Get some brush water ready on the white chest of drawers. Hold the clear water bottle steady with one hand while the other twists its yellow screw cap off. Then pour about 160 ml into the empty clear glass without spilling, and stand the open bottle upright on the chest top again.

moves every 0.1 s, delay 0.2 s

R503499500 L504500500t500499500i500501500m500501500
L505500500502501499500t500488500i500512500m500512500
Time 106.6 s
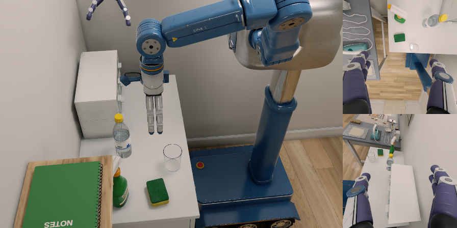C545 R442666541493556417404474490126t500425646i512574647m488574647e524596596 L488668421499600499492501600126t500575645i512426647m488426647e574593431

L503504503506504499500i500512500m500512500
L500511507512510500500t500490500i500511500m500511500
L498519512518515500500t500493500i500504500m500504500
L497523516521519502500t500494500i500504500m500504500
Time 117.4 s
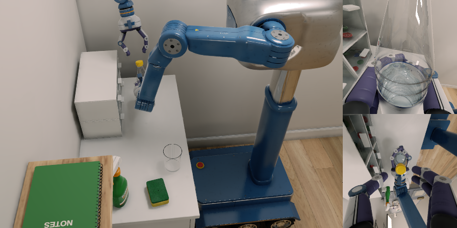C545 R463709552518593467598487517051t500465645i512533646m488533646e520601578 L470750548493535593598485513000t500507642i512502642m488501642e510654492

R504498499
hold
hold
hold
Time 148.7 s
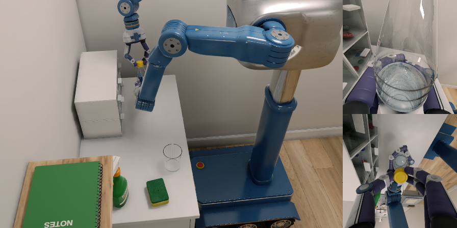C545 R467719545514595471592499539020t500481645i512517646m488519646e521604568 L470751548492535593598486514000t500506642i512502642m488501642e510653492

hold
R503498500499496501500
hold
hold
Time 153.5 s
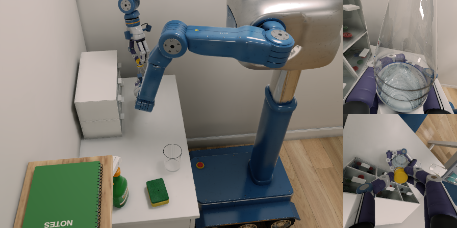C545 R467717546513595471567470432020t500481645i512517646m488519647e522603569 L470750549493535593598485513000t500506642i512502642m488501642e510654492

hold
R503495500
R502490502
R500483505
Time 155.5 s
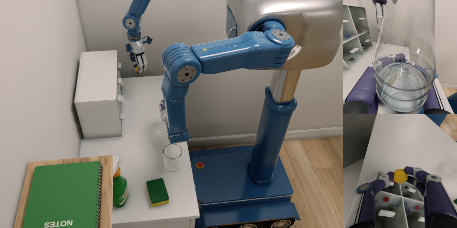C545 R463743563504599491558490420021t500480645i512517646m488519646e511616573 L499744507484522596598491519000t500506642i512502642m488501642e515649447

R504531500504503503500 L522504476504486489500
R503531500503502502500 L520505478504486489500
R503530499502501501500 L517504478504486488500
R503526499501501501500t500527487i500480491m500475489 L514503479504487488500
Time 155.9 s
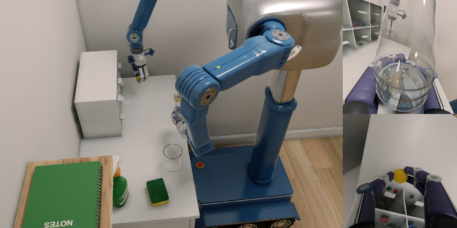C545 R463757563501600497555497416021t500480645i512517646m488519646e507626569 L509745495466520592589476538000t500506642i512502642m488501642e526654428

R503523499t500526488i500482492m500477490 L512503479504487488500
R502517500 L510503480505488488500
R503511500 L508503480505488488500
R503507499 L506504480505488488500
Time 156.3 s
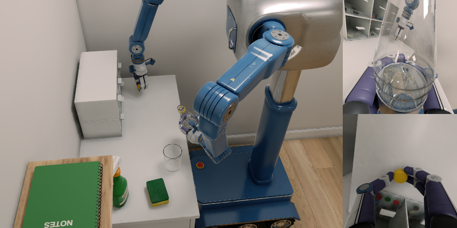C545 R463769563500600500554500416021t500480645i512517646m488519646e503636569 L514747486451521585574459553000t500506642i512502642m488501642e538657416

R503505499 L505503480506489488500
L504503483505491489500
R502500500 L503502486504492491500
L502501490503495494500
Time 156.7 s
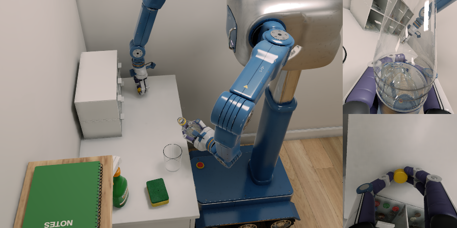C545 R464774563500600500554500416021t500480645i512517646m488519646e502640569 L516749478441523577556442560000t500506642i512502642m488501642e549659409

L502499494501497496500
R502499499
hold
hold
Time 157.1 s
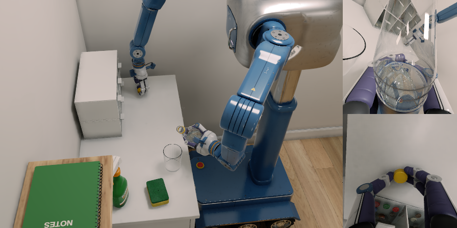C545 R464774563500600500554500416021t500480645i512517646m488519646e502641569 L515751473437525573545435561000t500506642i512502642m488501642e553659406

L503499499500500499500
hold
L502498499
L502498499500500500500
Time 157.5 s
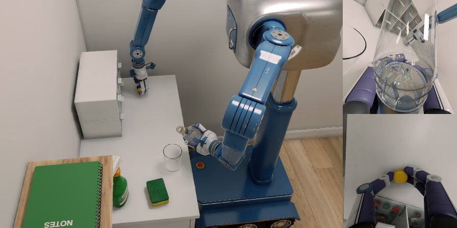C545 R463774563500600500554500416021t500480645i512517646m488519646e502641569 L516751473436525573544435561000t500506642i512502642m488501642e554659406

hold
R502499500
hold
hold
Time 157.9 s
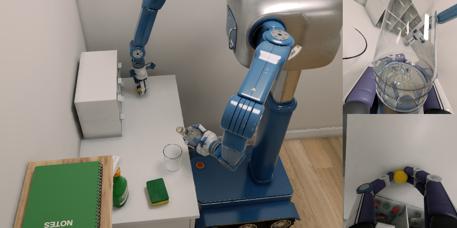C545 R463774563500600500554500416021t500480645i512517646m488519646e502641569 L515751473436525573545435561000t500506642i512502642m488501642e553659406

hold
Rt500513495i500491497m500488496
R502500499t500501500i500499500m500499500 L503498500500500498500
Rt500498500i500502500m500502500 L504498500501500497500
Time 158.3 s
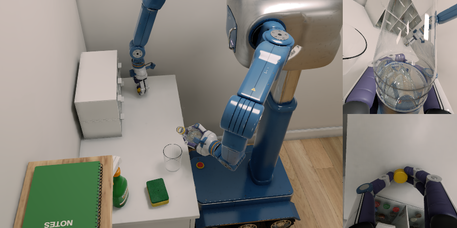C545 R463774563500600500554500416021t500480645i512517646m488519646e502641569 L515751473436525573545435561000t500506642i512502642m488501642e553659406

R503498499t500496500i500504500m500504500 L504499500501500497500
R503492499t500490500i500511500m500510500 L504500500501500496500
R503483497499503499500t500476499i500526500m500524499 L504501501501501496500
R508473491497512495500t500470499i500532500m500530499 L505500501502500496500
